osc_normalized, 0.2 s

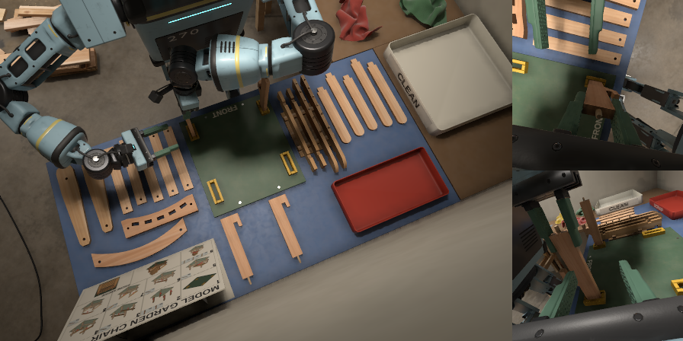R 345 -197 167, -14 96 -24, 99 12 -8, 60. L 287 -126 193, 0 -18 -98, -100 0 0, 35. Base. Camera 782 -126 1112, -25 13 -96, 38 93 3

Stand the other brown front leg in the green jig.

[0.000, 0.000, 0.000, 0.000, 0.000, 0.000, -0.08, 0.000, 0.000, 0.000, 0.000, 0.000, 0.000, -0.11, 0.000, 0.000, 0.000]
